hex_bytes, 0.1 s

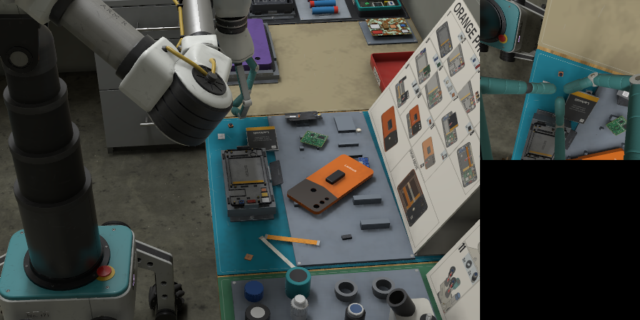R -19 933 1314, 0 100 -3, 99 0 -12, 13, tips 0 -13 168, 11 6 168, -12 7 167. Base. Camera 958, 0 62 78, 100 0 0

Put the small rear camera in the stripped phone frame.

8117FD829800800800EBE800800800800800800800800800800800800
